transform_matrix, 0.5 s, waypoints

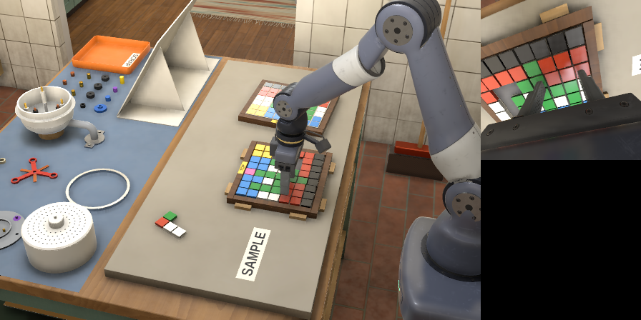R 460 -140 69, 0 1 -100, 3 100 1, 57. Base. Camera 276 1036 1035, 20 -77 -61, -97 -25 0
matrix: -1.000 0.026 0.002 0.460 0.026 1.000 0.013 -0.140 -0.002 0.014 -1.000 0.069; gripper: 0.057
base: 0.000 0.000 0.000

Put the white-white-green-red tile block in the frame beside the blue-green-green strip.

matrix: -0.859 -0.512 -0.005 0.587 -0.512 0.859 0.002 -0.041 0.004 0.004 -1.000 0.076; gripper: 0.090
